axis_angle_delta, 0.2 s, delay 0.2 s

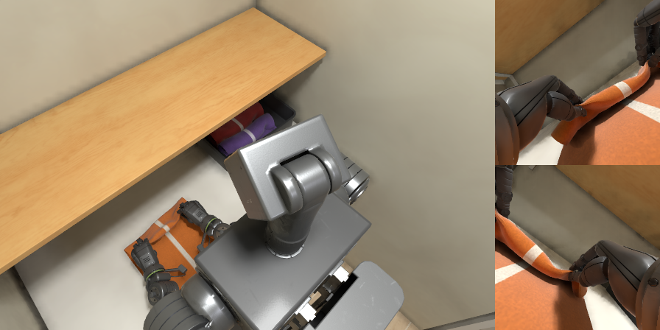R 460 5 40, 69 17 -70, 70 4 71, 0, tips 14 33 105, 19 46 106, 3 42 106, -10 39 102, -24 40 91. L 446 160 45, 69 -17 -70, -71 5 -71, 0, tips 13 -33 105, 18 -46 107, 3 -45 107, -11 -38 102, -23 -40 92. Base. Camera -37 185 1078, 39 -40 -83, -69 -73 3

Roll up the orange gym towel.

right position: 0.0 -0.1 -0.3; rotation: -0.25 0.95 0.21 1.2; gripper: 0.1; thumb: 0.5 4.1 -2.8; index: -0.4 -2.7 -1.4; middle: 0.2 -1.3 -0.8; ring: 0.0 0.0 0.0
left position: 0.1 0.0 -0.5; rotation: 0.36 0.80 -0.49 1.1; gripper: 0.0; thumb: 0.6 -4.3 -3.0; index: -0.3 2.9 -1.5; middle: 0.2 1.6 -0.9; ring: 0.0 0.0 0.0
